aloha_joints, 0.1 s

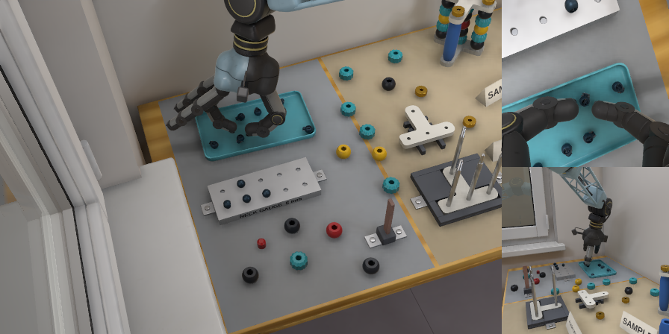R joints 2 67 50 73 -33 61 -26, 758 393 811, -19 22 -96, 35 93 14, 15, tips 0 -20 158, 30 125 157, 0 18 160, -30 124 157. Torso joints 447. Base. Camera -47 462 1715, 62 -6 -78, -19 -98 -8
[0.042, 1.166, 0.880, 1.278, -0.582, 1.071, -0.457, 0.10, 0.000, -0.020, 0.158, 0.030, 0.125, 0.157, 0.000, 0.018, 0.160, -0.030, 0.124, 0.157, 0.447, 0.000, 0.000, 0.000]

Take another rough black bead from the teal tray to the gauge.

[0.025, 1.130, 0.838, 1.335, -0.618, 0.984, -0.376, 0.10, 0.000, -0.020, 0.158, 0.030, 0.124, 0.157, 0.000, 0.018, 0.160, -0.030, 0.124, 0.157, 0.447, 0.000, 0.000, 0.000]
